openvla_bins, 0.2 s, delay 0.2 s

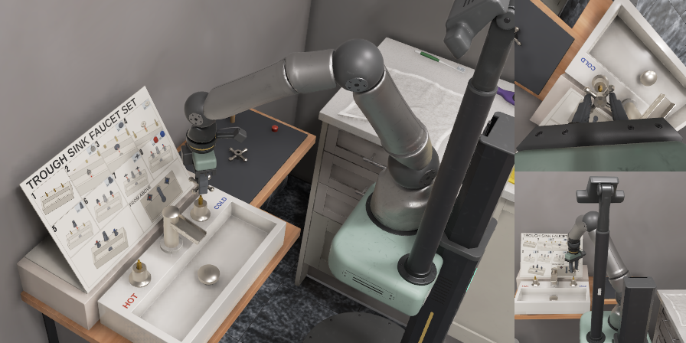R -132 27 1681, -6 72 69, 24 68 -69, 33. Camera 1382, 7 -72 -69

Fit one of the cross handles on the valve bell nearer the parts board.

127 130 129 128 128 128 53
